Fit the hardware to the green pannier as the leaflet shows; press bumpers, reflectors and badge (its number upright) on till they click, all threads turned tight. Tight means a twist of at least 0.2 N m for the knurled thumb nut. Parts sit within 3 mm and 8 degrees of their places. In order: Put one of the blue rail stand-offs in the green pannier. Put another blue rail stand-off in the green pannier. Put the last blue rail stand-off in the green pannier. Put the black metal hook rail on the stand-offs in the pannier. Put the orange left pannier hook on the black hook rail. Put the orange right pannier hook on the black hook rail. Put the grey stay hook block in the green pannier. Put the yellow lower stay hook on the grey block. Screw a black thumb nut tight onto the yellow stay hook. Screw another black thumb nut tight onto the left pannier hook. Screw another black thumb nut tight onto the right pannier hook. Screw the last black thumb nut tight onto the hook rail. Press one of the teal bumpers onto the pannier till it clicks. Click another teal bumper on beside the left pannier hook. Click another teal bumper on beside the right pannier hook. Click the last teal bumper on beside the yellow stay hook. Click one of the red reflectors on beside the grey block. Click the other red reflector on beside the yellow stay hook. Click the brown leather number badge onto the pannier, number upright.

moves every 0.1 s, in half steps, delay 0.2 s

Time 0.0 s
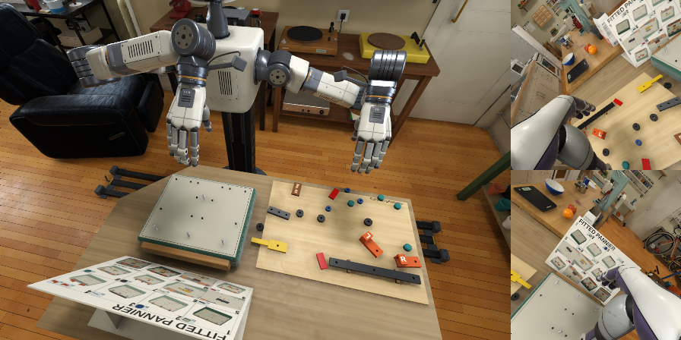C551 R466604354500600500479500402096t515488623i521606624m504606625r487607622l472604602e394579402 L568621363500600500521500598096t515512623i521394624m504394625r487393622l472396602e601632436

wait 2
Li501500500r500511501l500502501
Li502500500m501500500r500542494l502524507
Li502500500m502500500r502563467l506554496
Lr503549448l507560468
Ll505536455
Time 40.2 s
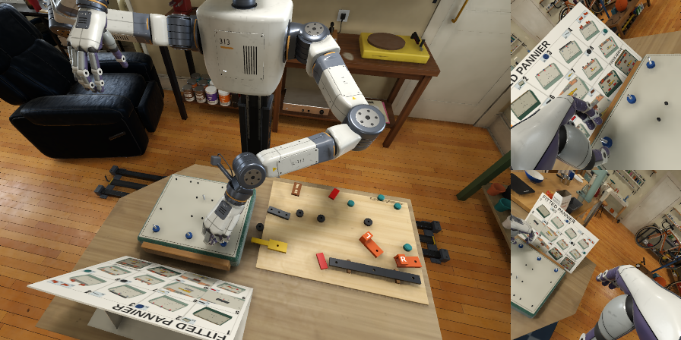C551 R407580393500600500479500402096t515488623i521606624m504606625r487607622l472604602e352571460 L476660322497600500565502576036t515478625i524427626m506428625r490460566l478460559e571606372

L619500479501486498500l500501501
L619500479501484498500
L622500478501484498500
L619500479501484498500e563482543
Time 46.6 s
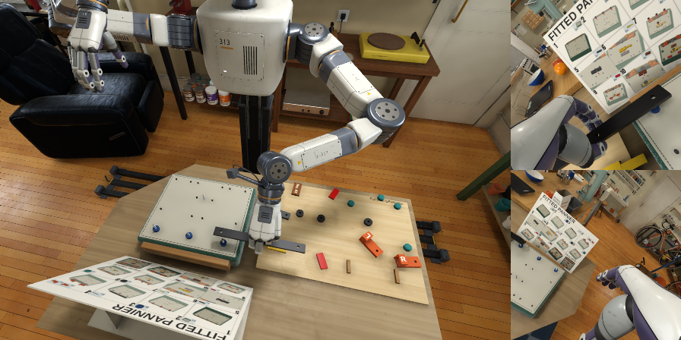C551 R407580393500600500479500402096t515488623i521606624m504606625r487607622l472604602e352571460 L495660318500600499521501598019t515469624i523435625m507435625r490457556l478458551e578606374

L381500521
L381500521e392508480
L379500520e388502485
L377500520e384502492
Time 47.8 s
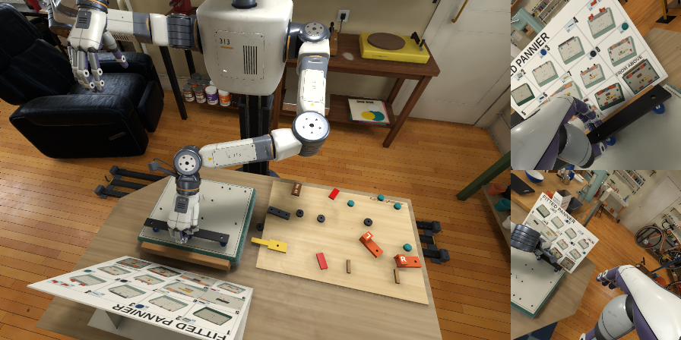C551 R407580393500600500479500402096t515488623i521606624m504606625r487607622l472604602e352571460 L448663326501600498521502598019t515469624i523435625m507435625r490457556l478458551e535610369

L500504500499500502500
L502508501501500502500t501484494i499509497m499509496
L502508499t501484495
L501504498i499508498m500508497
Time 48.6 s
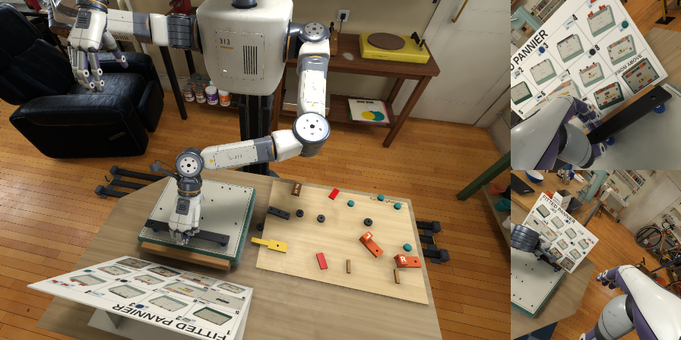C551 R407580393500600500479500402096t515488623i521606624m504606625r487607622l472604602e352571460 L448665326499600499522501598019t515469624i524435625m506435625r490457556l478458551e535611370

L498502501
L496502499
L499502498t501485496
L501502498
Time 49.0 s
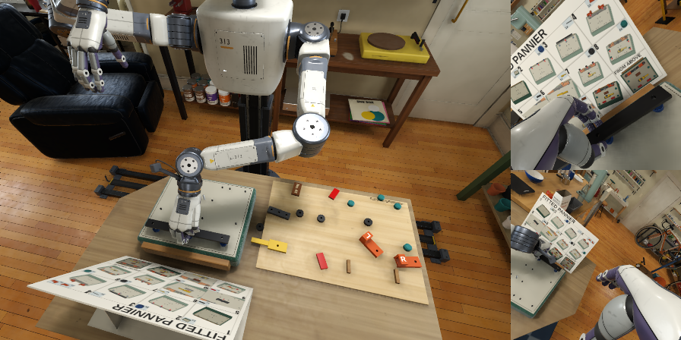C551 R407580393500600500479500402096t515488623i521606624m504606625r487607622l472604602e352571460 L448665326499600499521501598019t515469624i524435625m506435625r490457556l478458551e535612370

L504502499m499507497
L504502501
L501502504
L499502504t501486496i500507498m500506498
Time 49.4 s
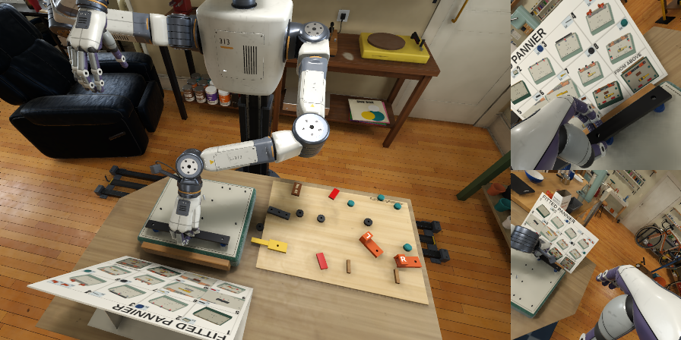C551 R407580393500600500479500402096t515488623i521606624m504606625r487607622l472604602e352571460 L448666326499600499522501598019t515469624i524435625m505435625r490457556l478458551e535612370

L498502499t501487496
Li499506498
L499502498i499506498
L501502498
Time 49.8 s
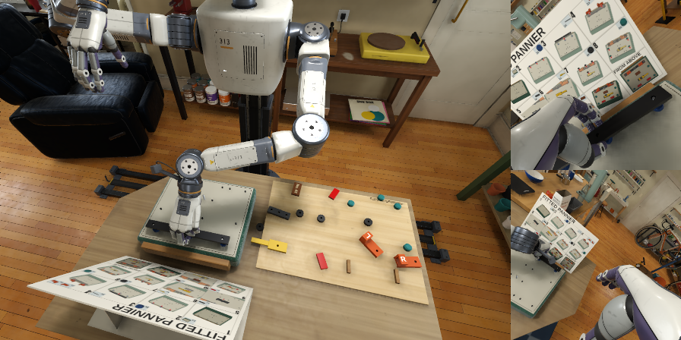C551 R407580393500600500479500402096t515488623i521606624m504606625r487607622l472604602e352571460 L448666326499600499521501598019t515469624i524435625m506435625r490457556l478458551e535612370

L502502501
L503502503
L501504504
L498506501
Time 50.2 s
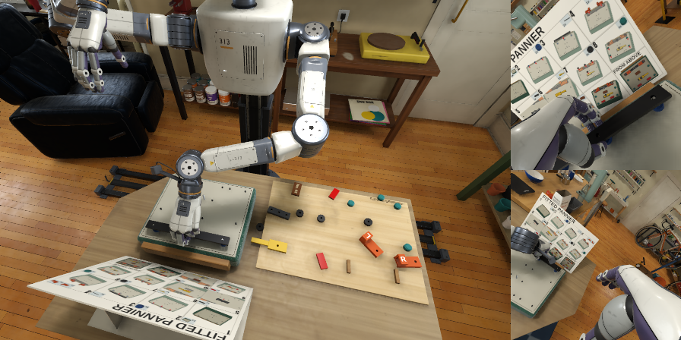C551 R407580393500600500479500402096t515488623i521606624m504606625r487607622l472604602e352571460 L448667326499600499522501598019t515469624i524435625m506435625r490457556l478458551e535613370

L498506499
L500508500
L500508500
L501510498
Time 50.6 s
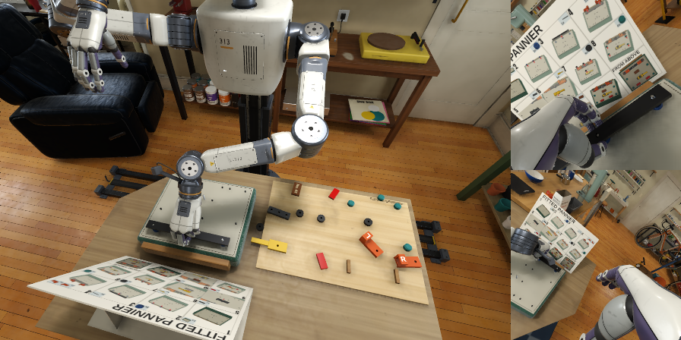C551 R407580393500600500479500402096t515488623i521606624m504606625r487607622l472604602e352571460 L448669326499600499522501598019t515469624i524435625m506435625r490457556l478458551e535613370

L500510500
L500510500
L500506500
L500504500
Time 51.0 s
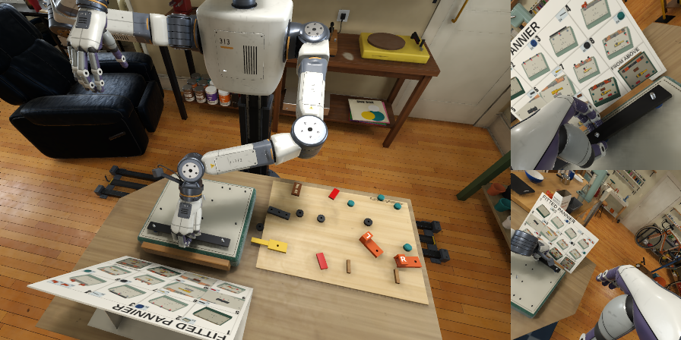C551 R407580393500600500479500402096t515488623i521606624m504606625r487607622l472604602e352571460 L448671326499600499521501598019t515469624i524435625m506435625r490457556l478458551e534614371

hold
Lt501486496i499507498m500507497
L500502500
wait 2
L500502500t501493498i499504499m500504499
L500502500500498500500t500501500i500500501m500501500
Lt500502500i500498500m500498500
L502498501500500500500t500501500i500499500m500499500
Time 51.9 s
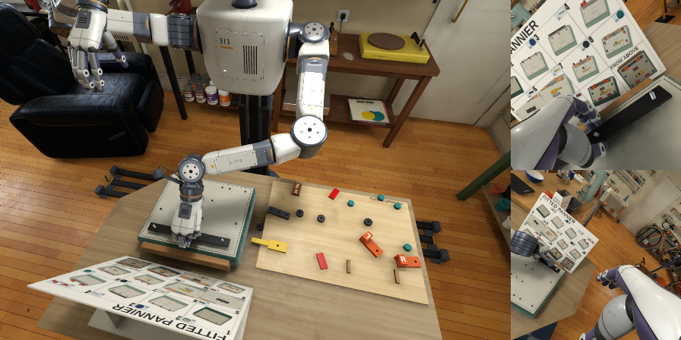C551 R407580394500600500479500402096t515488623i521606624m504606625r487607622l472604602e352571460 L448671326499600499521501598020t515470624i524435625m506435625r490457556l478458551e534615371

L506474502t500502500i500497500m500497500
L516448500t500505500i500496500m500496500e524470488
L550440497500506500500t500511500i500490500m500490500r500501502l500501504e560466485
L588450496500512500500i500492500m500492500r500502506l500501503e598472488
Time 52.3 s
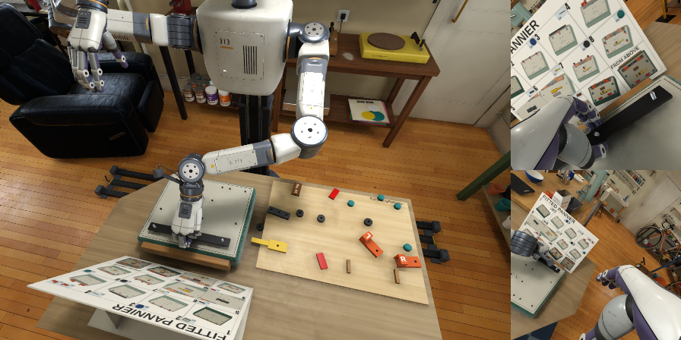C551 R407580393500600500479500402096t515488623i521606624m504606625r487607622l472604602e352571460 L448668326499600499521501598025t515472624i524432626m506432625r490457556l478458551e536613370

L613470494500516500500r500501504l501502506e624482499
L621486496502518501500r500503504l501501504e629488511
L625498497502520501500t500501500r500502504l500500503e629490521
L623500497502520501500l500500502e624488530
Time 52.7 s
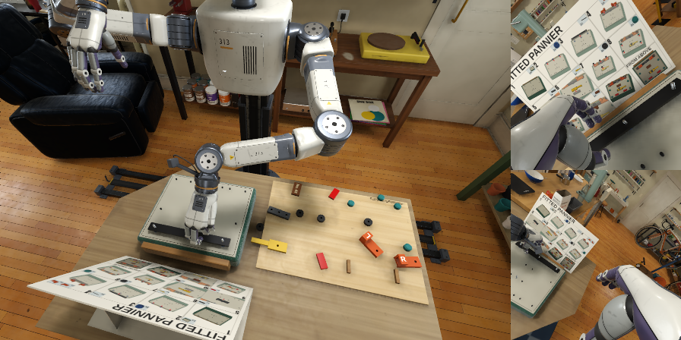C551 R407580394500600500479500402096t515488623i521606624m504606625r487607622l472604602e352571460 L462660325499600498527502596043t515482624i524424626m506423625r490459560l478460555e551609369

L621500496501518498500e620484538
L623500497501518498500r500499501e613480544
L623500497500518500500r500499501l501500501
L623500495502520501500r500499501
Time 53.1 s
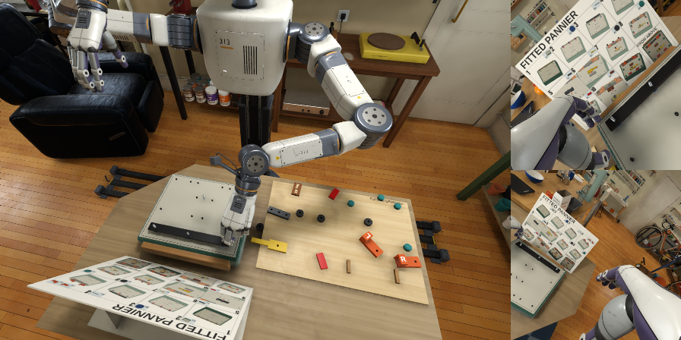C551 R407580393500600500479500402096t515488623i521606624m504606625r487607622l472604602e352571460 L489660325499600498541502591045t515483624i524423626m506423625r490461564l478461559e582605376

L623500495502520501500r500500501
L623500495502520501500r500500501
L621500496500518500500
L623500497501518498500
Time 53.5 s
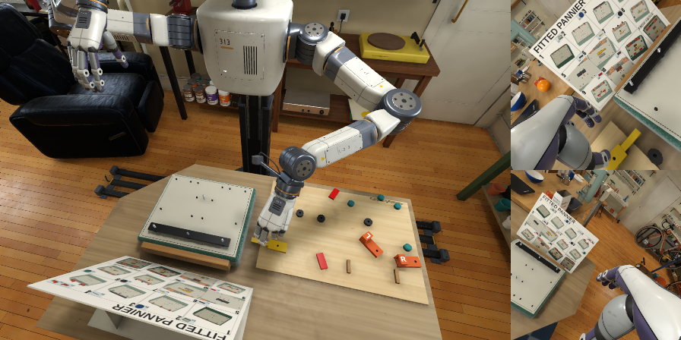C551 R407580393500600500479500402096t515488623i521606624m504606625r487607622l472604602e352571460 L514660324499600499553501585045t515483624i524423626m506423625r490460566l479461560e601601388

L623500497501518498500e559472561
L621500496500520500500
L621500494500520500500
L623500495500520500500
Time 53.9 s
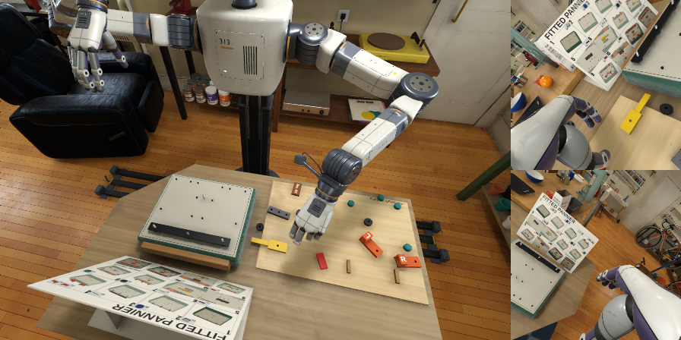C551 R407580394500600500479500402096t515488623i521606624m504606625r487607622l472604602e352571460 L538660323500600499563501577045t515483624i524423626m506423625r490460566l479461560e613597400

L623500495502518501500
L623504497502518501500
L621508496500520500500
L618520498501520498500
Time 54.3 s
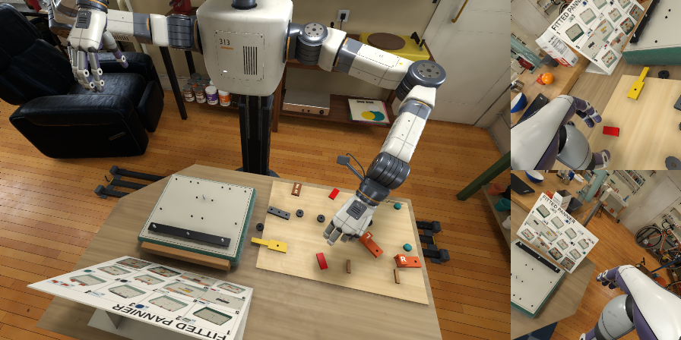C551 R407580394500600500479500402096t515488623i521606624m504606625r487607622l472604602e352571460 L562660322499600500573501569045t515483624i524423626m506423625r490460566l479461560e619595409

L608542497501520498500
L596562496501520498500
L571568498500516500500e487520480
L546560498500510500500
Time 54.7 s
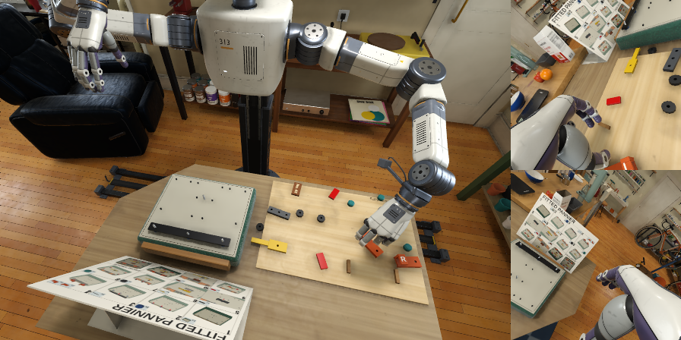C551 R407580394500600500479500402096t515488623i521606624m504606625r487607622l472604602e352571460 L585665322499600500581500559045t515483624i524423626m506423625r490460566l479461560e619598410

L523536500
L506516500
L500502500
hold
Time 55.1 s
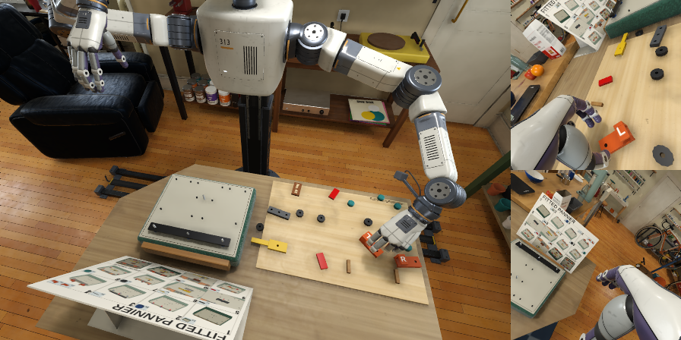C551 R407580393500600500479500402096t515488623i521606624m504606625r487607622l472604602e352571460 L593675322499600500585501553045t515483624i524423626m506423625r490460566l479461560e617600408

hold
L500518500
L498536499501500498500
L498550499
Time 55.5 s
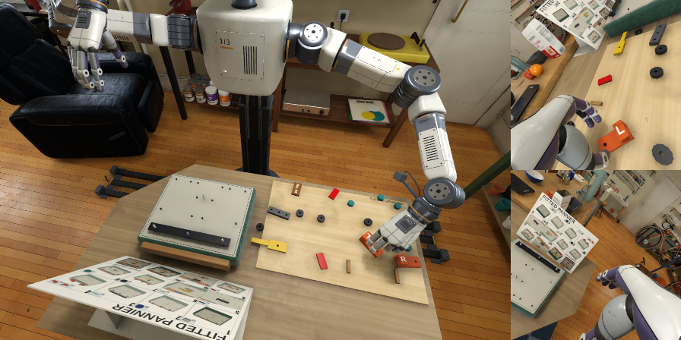C551 R407580393500600500479500402096t515488623i521606624m504606625r487607622l472604602e352571460 L593675321499600500584500554045t515483624i524423626m506423625r490460566l479461560e617601408

L498552499i500501500
L498544499498500499500t500495500i499503500m500502500r500500499l500500499
L498532499i500505500m500504500r499500500l500501500
Lt500489500i500512500m500511500r499500500
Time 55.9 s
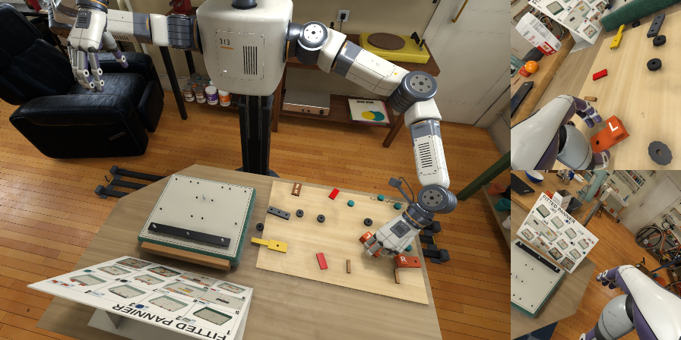C551 R407580393500600500479500402096t515488623i521606624m504606625r487607622l472604602e352571460 L593685321500600500584500553044t515483624i524424626m506423625r490460566l479461560e615605406

L502506501t500491500i500505500m500511500r500500501
Lt500496500i500507499m500504500
Lt500497499i499504499
Lt501489497i499507498m500505498r500499498l500499498
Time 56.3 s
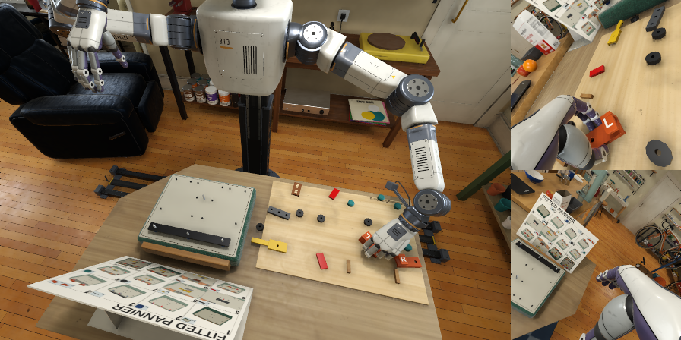C551 R407580394500600500479500402096t515488623i521606624m504606625r487607622l472604602e352571460 L593687321500600499584500554028t515475625i524431626m506432626r490460566l479461560e614606405

L502502501t502480494i498511497m500509496r500500497l501500497
L502478501t502478493i498512497m500510496r500500497l501500497
L500450500r500500497l501499497
L500436500i499512497r500500497l501500497
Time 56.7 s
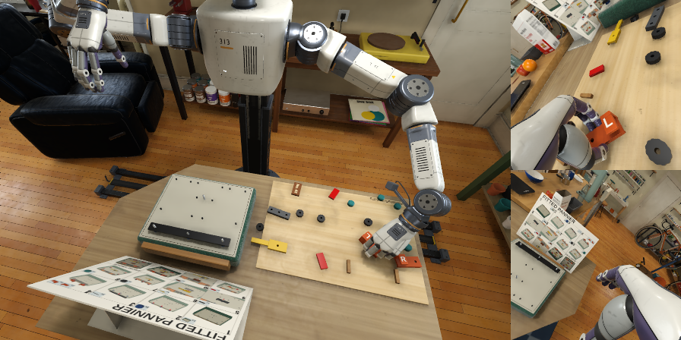C551 R407580394500600500479500402096t515488623i521606624m504606625r487607622l472604602e352571460 L593687321500600500585500553026t515473624i524433625m506432625r490460564l479461558e614606405

L499442502r500500497l500500498
L499464502t501479494r500500497l500500498
hold
Lm499510497r500499497l500499498
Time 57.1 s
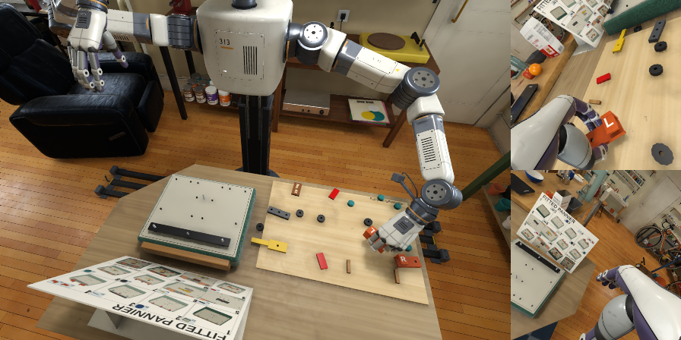C551 R407580394500600500479500402096t515488623i521606624m504606625r487607622l472604602e352571460 L593675321500600499584500554026t515473624i524433625m506432625r490460560l479461554e617601408

hold
hold
L481480501500496500500r500499499l500499499
L459460500502490501500
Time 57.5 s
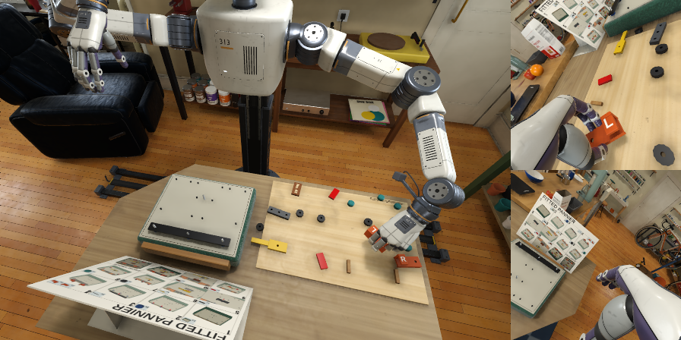C551 R407580393500600500479500402096t515488623i521606624m504606625r487607622l472604602e352571460 L593675321500600500585500553026t515474624i524433625m506433625r490459557l479460552e617601408

L432444499500484500500
L414440498500480500500r499499499l500499499e508474508
L399444498499480502500e504474501
L393456499501478502500
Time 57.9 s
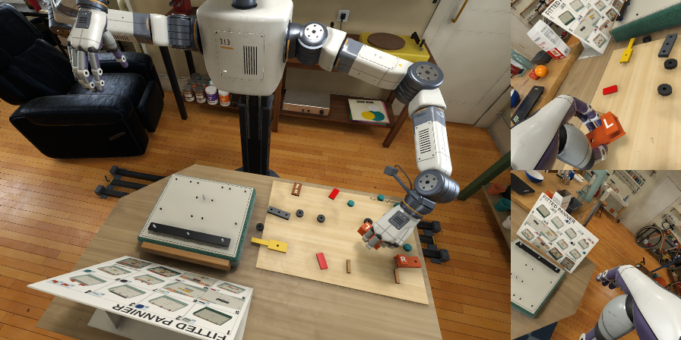C551 R407580393500600500479500402096t515488623i521606624m504606625r487607622l472604602e352571460 L581666321500600500579500561026t515474624i524433625m506433625r490458556l478459551e619597410

L388474500501478502500
L385486499501478502500
L383496498499478502500
L383498498499478502500
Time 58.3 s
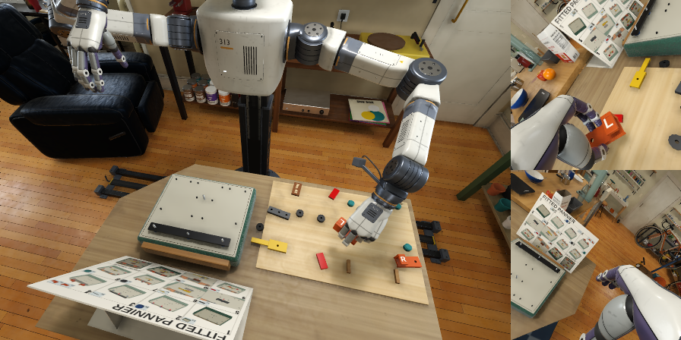C551 R407580394500600500479500402096t515488623i521606624m504606625r487607622l472604602e352571460 L560660321499600501569500572026t515474624i524433625m506433625r490458556l478458551e617595407

L382498500499478502500
L384500501502478501500
L383500498502478501500e446510438
L383500498502478501500e438512436
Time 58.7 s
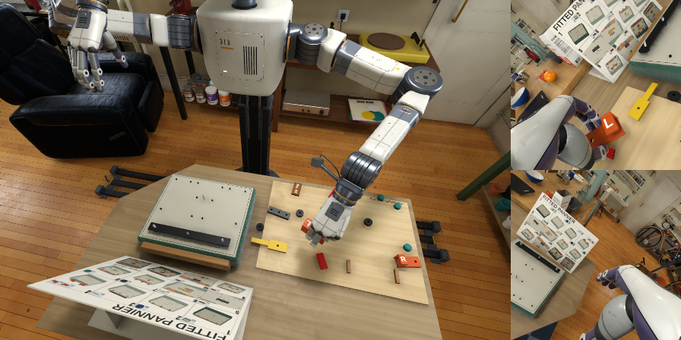C551 R407580394500600500479500402096t515488623i521606624m504606625r487607622l472604602e352571460 L537659321499600501558500581026t515474624i524433625m506433625r490458556l478458551e610597397

L385500499499478502500e430514436
L382500500499478502500
L383498498499478502500
L383500498502478501500
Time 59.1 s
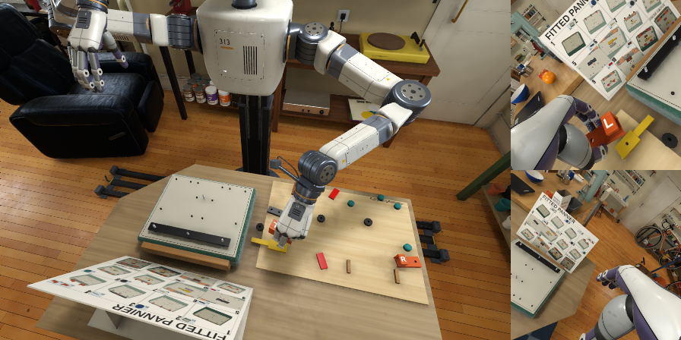C551 R407580393500600500479500402096t515488623i521606624m504606625r487607622l472604602e352571460 L514659321498600501545500589026t515474624i524433625m506433625r490458556l478458551e597600385

L385500499502478501500
L384502501500478500500e395514452
L382502500500478500500e385508456
L388506500500478500500
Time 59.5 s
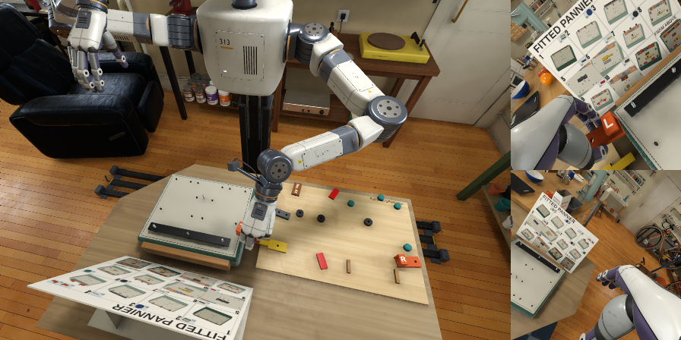C551 R407580393500600500479500402096t515488623i521606624m504606625r487607622l472604602e352571460 L490659321497600502531499595026t515474624i524433625m506433625r490458556l478458551e577604374

L411516500500484500500
L440526501500490500500
L471520501
hold
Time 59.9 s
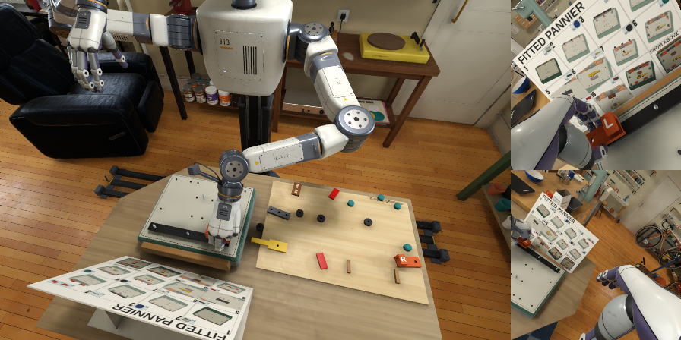C551 R407580393500600500479500402096t515488623i521606624m504606625r487607622l472604602e352571460 L472662321497600502520499598026t515474624i524433625m506433625r490458556l478458551e559607369

Lt503478493m500510496r500499500
hold
hold
L498502499498498499500t503480494i498510498m500509497
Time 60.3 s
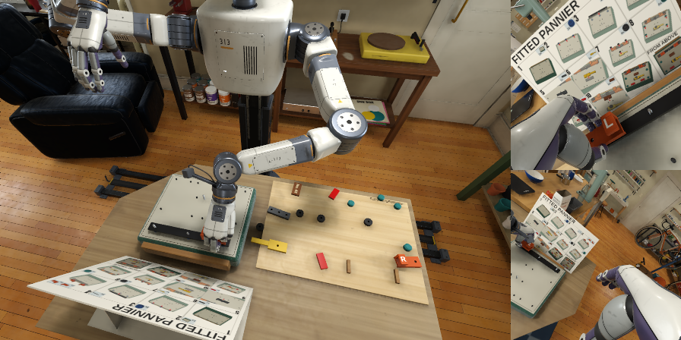C551 R407580393500600500479500402096t515488623i521606624m504606625r487607622l472604602e352571460 L471663321497600502520499598026t515474624i524433625m506433625r490457556l478458551e557608369

L498504499497498497500
L499508502497498497500t502482495m500508497
L499510502t501483495i499510497
L499512502i499509497
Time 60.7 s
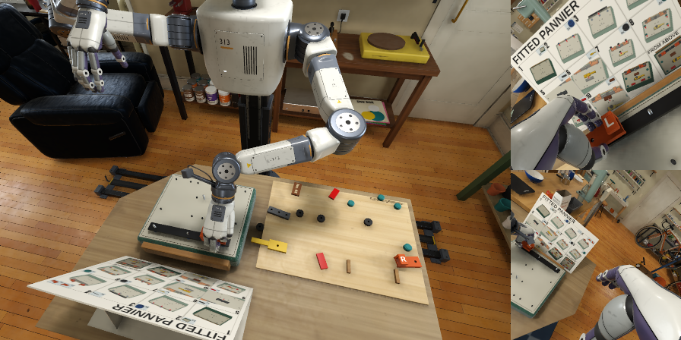C551 R407580393500600500479500402096t515488623i521606624m504606625r487607622l472604602e352571460 L471664321498600500519500598026t516474624i523433626m506433625r490457556l478458551e556608369

L500512500t501484496m499507498
L502512501
L502514501t501483495m500508497
L500512500
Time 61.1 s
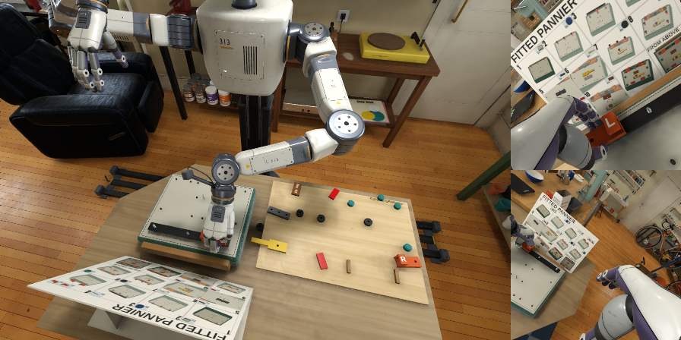C551 R407580393500600500479500402096t515488623i521606624m504606625r487607622l472604602e352571460 L471666321498600500519501598026t515474624i523433625m506432625r490457556l478458551e556609369

L500512500
L500510500t502481495i499510498m499509497
hold
hold
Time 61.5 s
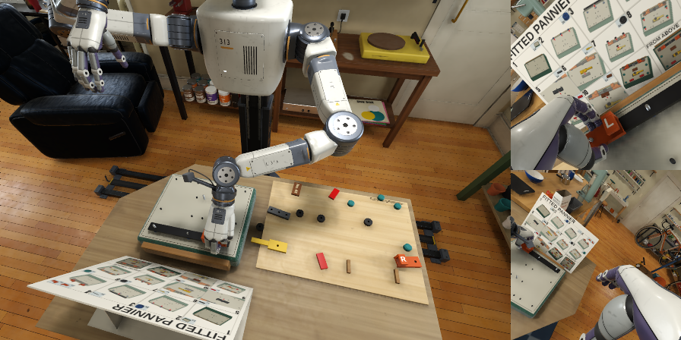C551 R407580393500600500479500402096t515488623i521606624m504606625r487607622l472604602e352571460 L471669321498600500519501598026t515474624i523433625m506433625r490457556l478458551e556611370

hold
Lt501490498i500505499m500505499
Lt500501500i500501500m500501500
Lt500502500i500498500m500498500
L500496500t500504500i500496500m500496500
L500468500t500505500i500493500m500494500r500501502l500501501e502478494
L498434499r500503503l501503503e504462491
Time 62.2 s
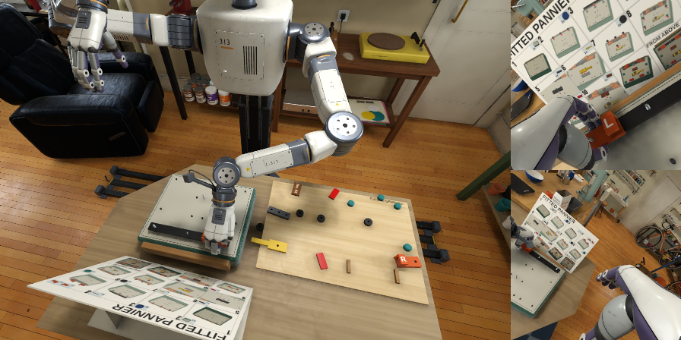C551 R407580393500600500479500402096t515488623i521606624m504606625r487607622l472604602e352571460 L471669321498600500519501598031t515476624i524430626m506430625r490457556l478458551e556611370

L498426499i500498499m500498500r500502506l500501504
L499442502r500501504l500501503
L500468500l501501505
Lr500500502
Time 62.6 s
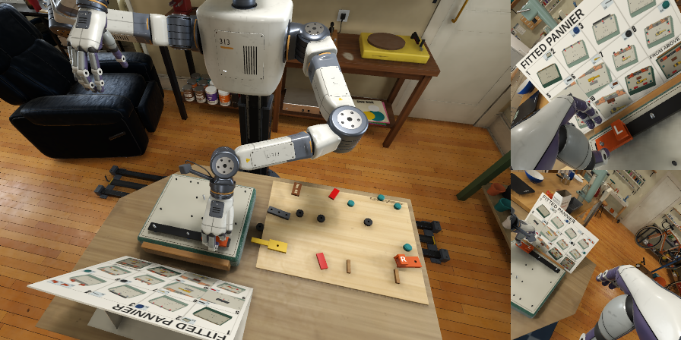C551 R407580394500600500479500402096t515488623i521606624m504606625r487607622l472604602e352571460 L471657321498600500518501598039t515480624i524426625m506426625r490460561l478460555e557604368

Lr500500502l501500504
Lr500500502l500500502
Lr500500502
Li500498501m500501500
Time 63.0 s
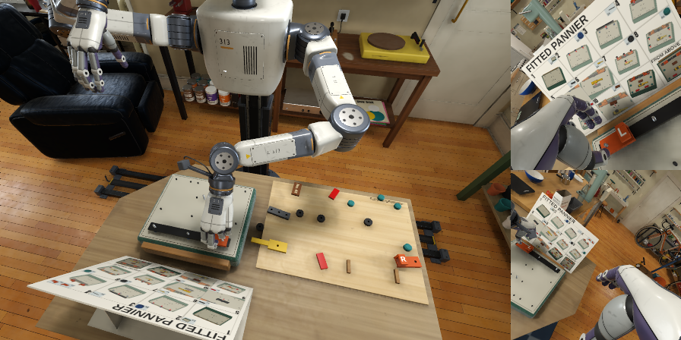C551 R407580393500600500479500402096t515488623i521606624m504606625r487607622l472604602e352571460 L471655321498600500518501598039t515480624i524426625m506426625r490460564l478461559e557604368

Lt500507501i498490502m500509496
Lt500519502i495480502m499522480
Lt501526499i495478499m500528461r500500501
Lt501523497i494480496m501518457
Lm501506474
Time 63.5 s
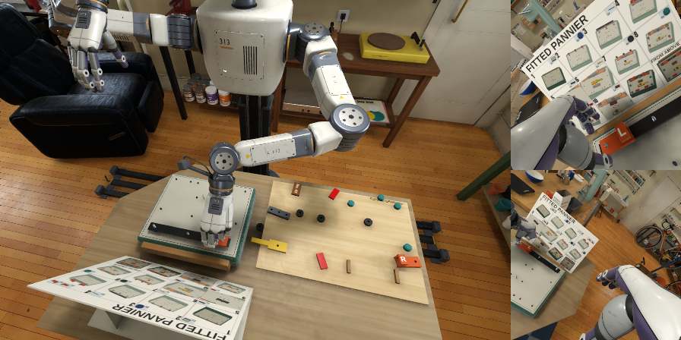C551 R407580393500600500479500402096t515488623i521606624m504606625r487607622l472604602e352571460 L471655321498600500519501598055t515498626i520406627m505450602r490460565l478461560e557604368

Li497494498m500501490
Lm500500497
hold
L515500500500496500500t500492501i500505501
L540500496501486498500
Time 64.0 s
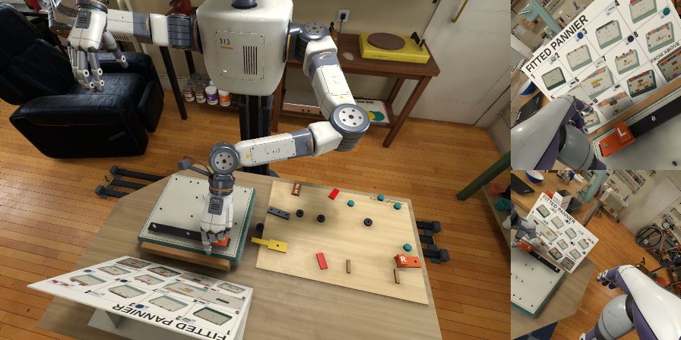C551 R407580393500600500479500402096t515488623i521606624m504606625r487607622l472604602e352571460 L471655321498600500519501598072t515512623i515394624m506456575r490460566l478461560e557604368

L572502494502476499500i500506501
L598502490502468499500t500495501i500507502m500500499e559494511
L614500491504464499500t499500500i500503500e570492516
L619498488504460499500i500501500e571492521
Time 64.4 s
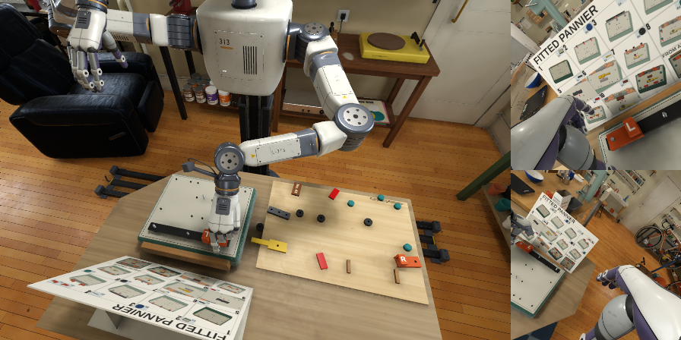C551 R407580393500600500479500402096t515488623i521606624m504606625r487607622l472604602e352571460 L478655320499600500510500599061t515504624i515400625m506456575r490460566l478461560e561604369

L617500489504460499500e566496523
L617502489502460499500m500500501e564496525
L616502491503462497500e561496526
L618502490505462497500e559494528
